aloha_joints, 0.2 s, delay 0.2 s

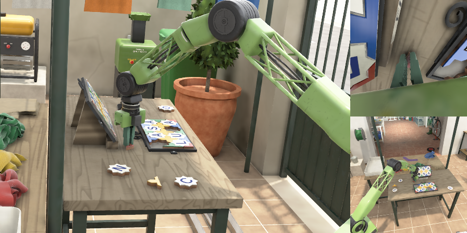R joints -3 55 77 0 48 9, 1020 46 3, 0 0 -100, -10 -99 0, 9. Torso joints 617. Base. Camera -202 1450 699, 56 -77 -29, -79 -61 9
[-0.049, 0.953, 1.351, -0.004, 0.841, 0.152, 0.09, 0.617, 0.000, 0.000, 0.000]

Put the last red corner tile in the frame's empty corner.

[-0.045, 0.922, 1.365, -0.003, 0.857, 0.324, 0.00, 0.617, 0.000, 0.000, 0.000]
